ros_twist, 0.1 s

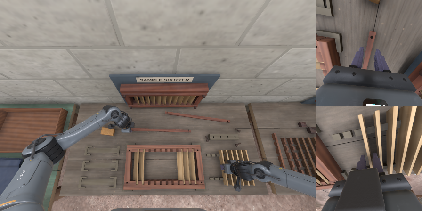R 147 -419 49, 0 0 -100, 0 -100 0, 23. L 393 196 56, 0 0 -100, 100 -1 0, 34. Base. Head 0 69. Camera 216 0 943, 36 0 -93, 0 -100 0

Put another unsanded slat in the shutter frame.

right_twist: {linear: {x: -0.004, y: 0.001, z: -0.007}, angular: {x: 0.00, y: 0.00, z: 0.00}}
right_gripper: {position: 0.023}
left_twist: {linear: {x: 0.000, y: 0.000, z: 0.000}, angular: {x: 0.00, y: 0.00, z: 0.00}}
left_gripper: {position: 0.034}
cmd_vel: {linear: {x: 0.000, y: 0.000}, angular: {z: 0.00}}
head: {pan: 0.00, tilt: 0.00}
